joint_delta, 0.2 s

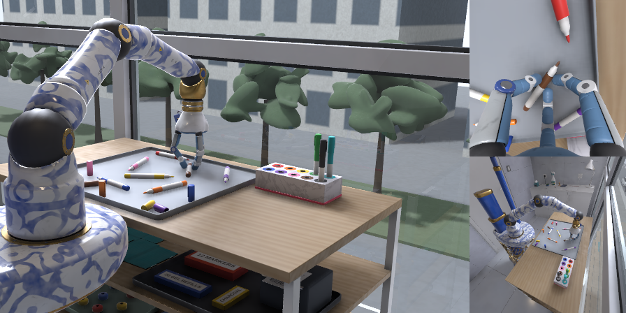R joints -36 56 -27 62 22 70 54, 601 225 800, -5 -4 -100, 74 -67 -1, 19, tips 0 -20 147, 15 8 147, -14 8 147. Torso joints 428. Base. Camera -383 -937 1222, 68 69 -25, 71 -70 2

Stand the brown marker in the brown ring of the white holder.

R500503500499500502501497t500500500i496498500m500500500
